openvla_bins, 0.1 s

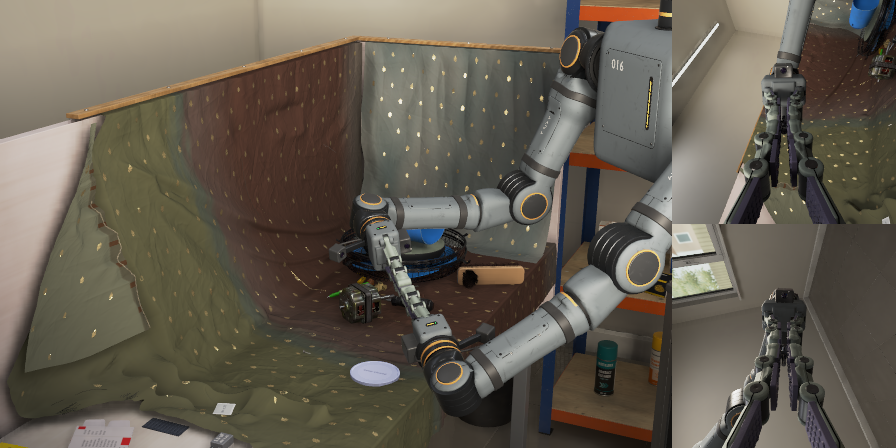R 114 102 1693, 23 52 -82, 12 82 56, 6. L 124 125 1657, -24 -52 82, 12 82 56, 6. Camera 906, -1 -95 -31

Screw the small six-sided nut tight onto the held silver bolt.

128 128 128 133 139 112 0 128 128 128 123 117 144 0
